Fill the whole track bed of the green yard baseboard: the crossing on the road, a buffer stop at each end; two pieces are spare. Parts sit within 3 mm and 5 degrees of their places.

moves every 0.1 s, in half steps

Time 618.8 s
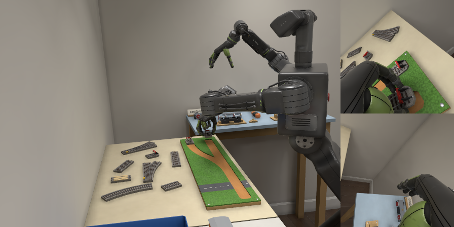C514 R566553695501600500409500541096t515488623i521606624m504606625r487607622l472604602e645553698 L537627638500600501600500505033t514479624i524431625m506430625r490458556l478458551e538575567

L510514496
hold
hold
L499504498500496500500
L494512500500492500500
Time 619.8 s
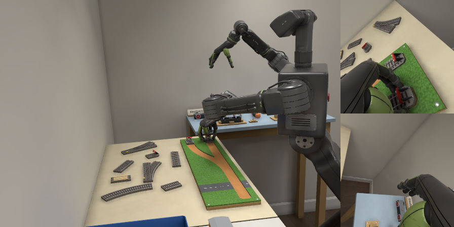C514 R566553695501600500409500541096t515488623i521606624m504606625r487607622l472604602e645553698 L538635638500600500599500514034t514479624i524431625m506430625r490458556l478458551e540579568

Lt500501500i500499500m500499500r500501500
Lt500503500i500497500m500497500r500501500
L503498497t500505500i500495500m500495500
L510498499t501504500i500493500m500494500r500500503l501502502
L516498500t501501500i500495500m500496500r500501503l500501503
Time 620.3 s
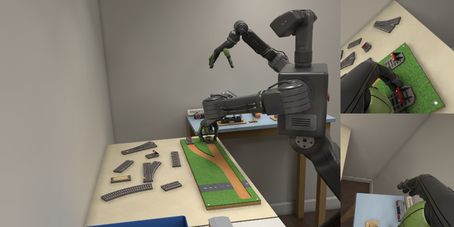C514 R566553695501600500409500541096t515488623i521606624m504606625r487607622l472604602e645553698 L539635638500600500599500514044t514484625i524426626m506425625r490459557l478458551e540579569

L514498498r500501507l501502506
L509498498l500501504
L503498497
L497498497r500500502l500500502
Lr500500502
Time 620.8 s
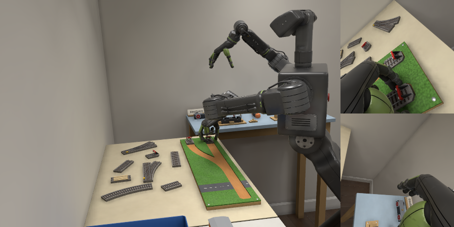C514 R566553695501600500409500541096t515488623i521606624m504606625r487607622l472604602e645553698 L540635638500600500599500514046t515484625i524423626m506423625r490460564l478460557e541580569

Lr500500502
L500498497r500500502l501500501
hold
L500494497l500500501
L497476497500502500500
L490454495500504500500
L474448485500512500500
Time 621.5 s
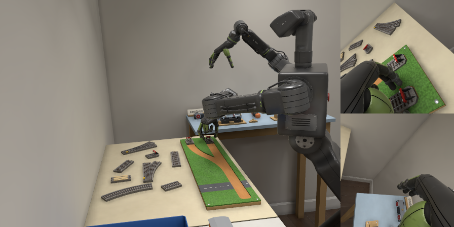C514 R566553695501600500409500541096t515488623i521606624m504606625r487607622l472604602e645553698 L539630638500600500599500512046t515484625i524423626m506423625r490460566l478460559e540577568

L456456477500522500500
L431474467500534500500e452470436
L414490459500544500500e446478414
L400498452500552500500e447484397
L396498450502556499500e455488388
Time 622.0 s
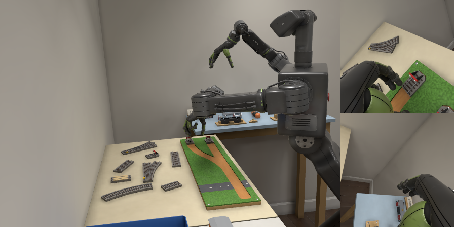C514 R566553695501600500409500541096t515488623i521606624m504606625r487607622l472604602e645553698 L522624631500600500599500483046t515484625i524423626m506423625r490460566l478460559e527571548

L392496449503556500500e466492394
L392498449501556502500e477496401
L390498450500558500500e488502413
L390498450502556499500e493500432
L398502453503552500500
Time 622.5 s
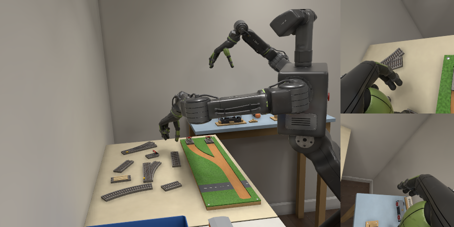C514 R566553695500600500409500541096t515488623i521606624m504606625r487607622l472604602e646553698 L490624616501600500573499432046t515484625i524423626m506423625r490460566l478460559e521569524

L407508457501548502500
L424512465501540502500
L442522473501530502500
L466524482500520503500
L482520489500512503500
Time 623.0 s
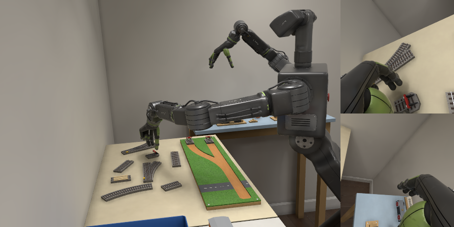C514 R566553695501600500409500541096t515488623i521606624m504606625r487607622l472604602e646553698 L471629608500600500548500412046t515484625i524423626m506423625r490460566l478460559e522574522

L495512494
hold
hold
L500512494
L499528493500498500500
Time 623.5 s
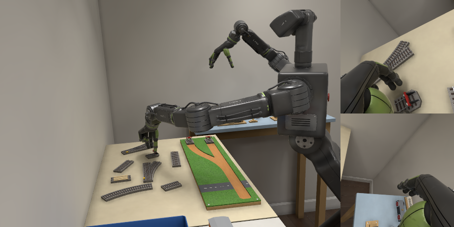C514 R566553695501600500409500541096t515488623i521606624m504606625r487607622l472604602e646553698 L470632607500600500546500411046t515484625i524423626m506423625r490460566l478460559e522576522

L500534494
L500526497
L502518499
L503512497t500495500i500506500m500505500
hold
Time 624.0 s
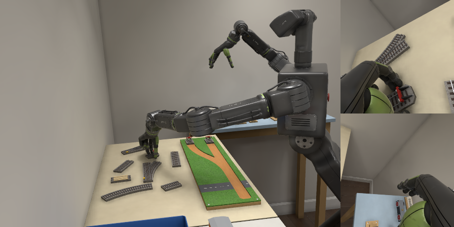C514 R566553695501600500409500541096t515488623i521606624m504606625r487607622l472604602e645553698 L470639607500600500546500411044t515483625i524424626m506424625r490460566l478460559e523580523

Li500506500m500505500
L502502499500502500500t500495500i500506500m500505500
Lt500494500i500506500m500505500
Lt500499500i500506500m500505500
Lt501495499i500502499m500501499
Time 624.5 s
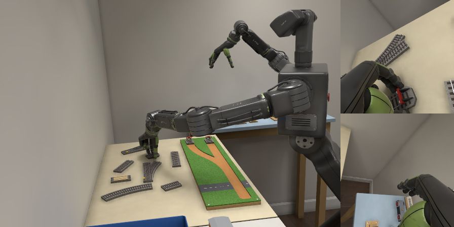C514 R566553695501600500409500541096t515488623i521606624m504606625r487607622l472604602e645553698 L470638607500600500546500411035t515482625i524432626m506431626r490460566l478460559e523580524

L502502496500502500500t501490498i499503499m500502499r500500498l501500499
L503498495t501485497i499505498m500503498r500500497l501500497
L505478493500502500500m500505498
L509454489500506500500i499507498m500506498r500500497
L520442474501512502500r500500497l501500498e494470460
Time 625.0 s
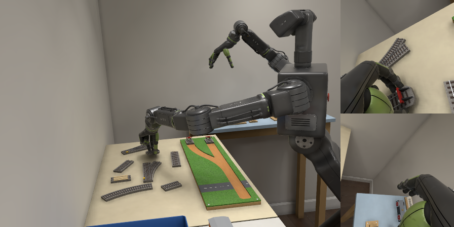C514 R566554695501600500409500541096t515488623i521606624m504606625r487607622l472604602e645553698 L471633606500600500542500409034t515480624i524432625m507431625r490460563l479460556e522578522

L534446454500520500500l501499498
L548454434502532499500r500500497l500499498
L564464418502542499500
L574480406500548500500r500499497l500500498
L579492399499552498500
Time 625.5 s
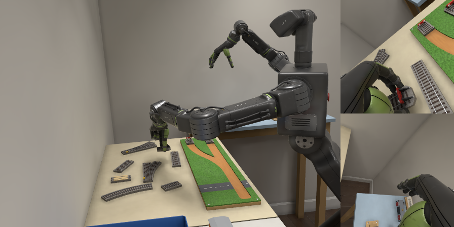C514 R566553695501600500409500541096t515488623i521606624m504606625r487607622l472604602e646553698 L486624586499600500509500400033t515480624i524432625m507431625r490459559l479459553e524575499

L581498398500552497500r500499498l500499498e530500410
L582500396500552497500
L582500396499554498500r500499498l500499498
L582500396499554498500
L581498398500554497500
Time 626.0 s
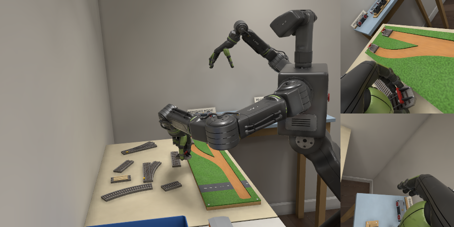C514 R566553695501600500409500541096t515488623i521606624m504606625r487607622l472604602e645553698 L508624559499600500461500408033t515480624i524432625m507431625r490458556l478458551e534575476

L581500398500554497500r499498499
L581500398499554498500
L582498396499554498500e551476440
L581498398500552497500
L581498398500552497500
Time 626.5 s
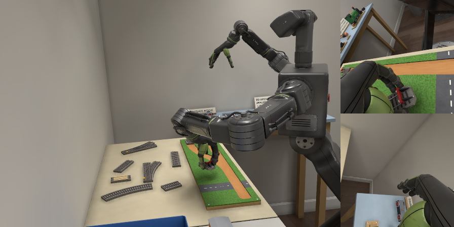C514 R566553695501600500409500541096t515488623i521606624m504606625r487607622l472604602e645554698 L529624531499600501422500437033t515480624i524432625m507431625r490457555l478458551e548570459

L582500396499554498500
L581500401499552498500
L576502405499550498500
L570508413499546498500
L556516430499536498500
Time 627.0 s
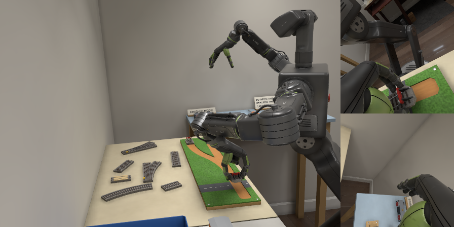C514 R566553695501600500409500541096t515488623i521606624m504606625r487607622l472604602e645553698 L549626507499600500403499477033t515480624i524432625m507431625r490457555l478458551e565563447

L542524448500528497500
L526526466500518497500
L514520483500510500500
L508510493
L503502497
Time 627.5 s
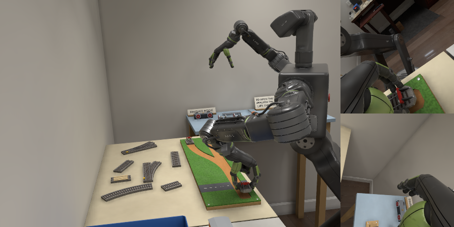C514 R566553695501600500409500541096t515488623i521606624m504606625r487607622l472604602e645553698 L554631500500600501401500489033t515480624i524432625m507431625r490457555l478458551e571561445

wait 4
L500500503
hold
hold
hold
L498502494500496500500
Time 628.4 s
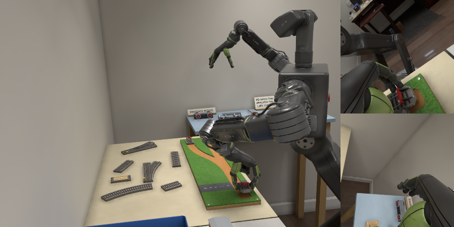C514 R566553695501600500409500541096t515488623i521606624m504606625r487607622l472604602e645553698 L554631501500600500401500489033t515480624i524432625m507431625r490457555l478458551e570561445

L495506488500494500500
L496512490
L499514496
L500512500
L500508500500498500500t501490498i500505499m499504499
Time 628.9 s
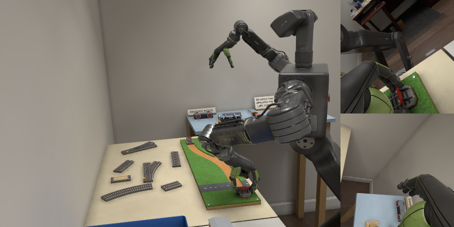C514 R566553695501600500409500541096t515488623i521606624m504606625r487607622l472604602e645553698 L553634499500600500401500486033t515480624i524432625m507431625r490457555l478458551e570561445

Lt500497500i500502500m500502500
L503500500500500500500t500501500i500499500m500499500
Lt500503500i500497500m500497500
L500498500500502500500t500504500i500495500m500495500
L492498499
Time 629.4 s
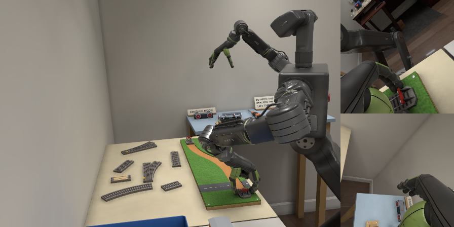C514 R566553695501600500409500541096t515488623i521606624m504606625r487607622l472604602e645553698 L553635499500600500401500486041t515483624i524428626m506427625r490457555l478458551e570561445

L485498498t500501500i500495500m500496500r500501502l500501501
L487498498r500502506l500502505
L493498498m500498500r500501505l500501504
L500500500i500499500r500503505l501502504
L506500500r500502504l501501504
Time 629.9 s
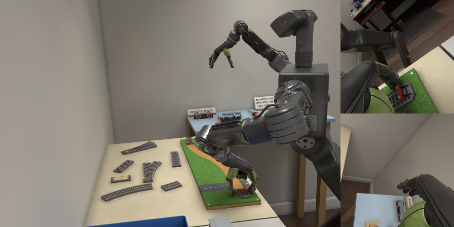C514 R566553695501600500409500541096t515488623i521606624m504606625r487607622l472604602e645553698 L551635499500600500401500486046t514484624i524423626m506423625r490459561l478460555e569562446

Li499500500r500501505l501501504
hold
L503498500
Ll500500501
L500494500
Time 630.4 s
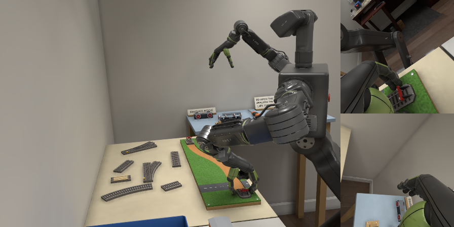C514 R566553695501600500409500541096t515488623i521606624m504606625r487607622l472604602e645553698 L552635499500600500401500486046t514484624i523423626m506423625r490460566l478461559e569562445

L496476501500496500500
L490456504498494501500
L474450507500486500500
L453458510500474500500
L427476516500462500500
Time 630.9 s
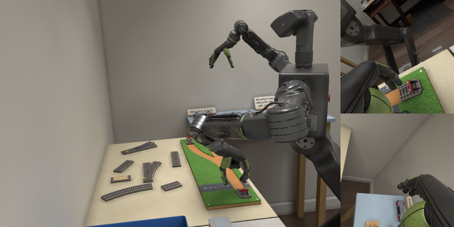C514 R566553695500600500409500541096t515488623i521606624m504606625r487607622l472604602e645553698 L544624501500600500404500472046t514484624i523423626m506423625r490460566l478461560e569561445

L405492522500452500500
L389498525500442500500
L383498527498438501500
L383500527498438501500
L382500526500438503500e451516532
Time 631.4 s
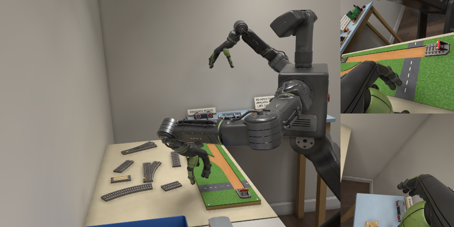C514 R566553695501600500409500541096t515488623i521606624m504606625r487607622l472604602e645553698 L513624508501600500433501426046t514484624i523423626m506423625r490460566l478461560e557567452

L380498527500436503500e455512534
L380498527500436503500e453514538
L380500527498436501500e450510543
L380498527498436501500e453510546
L380498527498436504500
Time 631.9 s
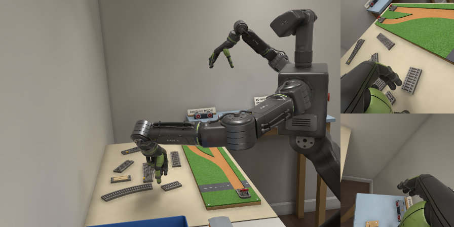C514 R566553695501600500409500541096t515488623i521606624m504606625r487607622l472604602e645553698 L480624515501600501487501401046t514484624i523423626m506423625r490460566l478461560e543571464

L383502527498438504500
L389510525500442503500
L398522523500446503500
L418530518497456503500
L440530513497466503500
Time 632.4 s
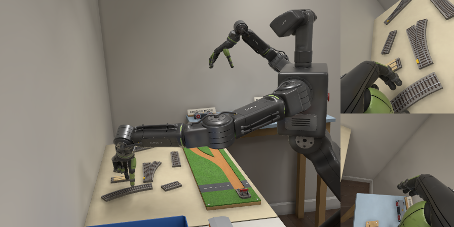C514 R566553695501600500409500541096t515488623i521606624m504606625r487607622l472604602e645553698 L454629521501600501534500406046t514484624i523423626m506423625r490460566l478461560e532575480

L463526506500478503500
L481520503500488503500
L493510501
hold
hold
hold
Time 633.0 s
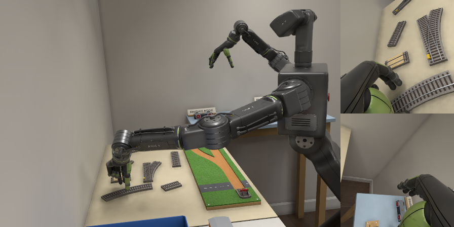C514 R566553695501600500409500541096t515488623i521606624m504606625r487607622l472604602e646553698 L450633522500600500541500409046t514484624i523423626m506423625r490460566l478461560e530577485

hold
hold
hold
L504496499
hold
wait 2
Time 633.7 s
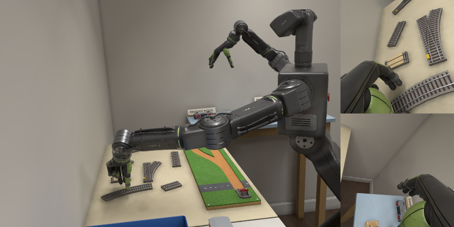C514 R566553695501600500409500541096t515488623i521606624m504606625r487607622l472604602e646553698 L450633522500600500541500409046t514484624i523423626m506423625r490460566l478461560e530577484

L508508503500498500500e500496494
L514518507500496500500
L511522504
L507522499
L503516500
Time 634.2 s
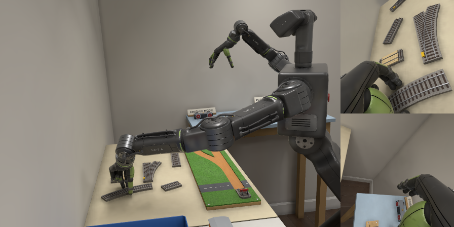C514 R566553695501600500409500541096t515488623i521606624m504606625r487607622l472604602e645553698 L452638522500600500543500410046t514484624i523423626m506423625r490460566l478461560e531578482

L501510502t501495500i500505500m500505500
hold
L502502499i500505500m500505500
L503502497500502500500t500495500i500505500m500505500
Lt500495500i500506500m500505500
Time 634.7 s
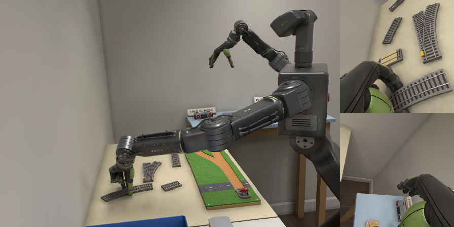C514 R566553695501600500409500541096t515488623i521606624m504606625r487607622l472604602e645553698 L452638523500600500542500409037t515481625i523430626m506429625r490460566l478461560e531578483

L502502499t500495500i500506500m500505500
Lt500498500i500501500m500501500
L502502499500502500500t500493499i500502499m500502499r500500499l501500499
L502500499t501488498i500503499m500503499r500500497l501499498
L504480502500500500500t501486497i500505498m500505498l501500497
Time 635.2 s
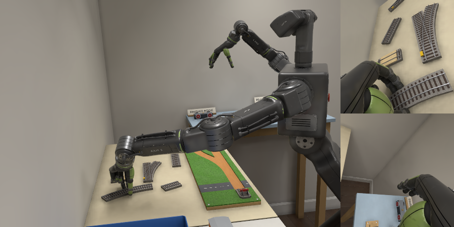C514 R566553695501600500409500541096t515488623i521606624m504606625r487607622l472604602e645553698 L452638523500600500542500409034t515480625i524431626m507431626r490460564l479461558e530578484

L509456508500496500500r500500497l501500497
L521442521501488502500t500487498i499507499m499507498r500500497l501500497
L537444539500480500500
L554454559500468500500i499508499r500500497l500500498
L567464577500460500500t501487497l500500498
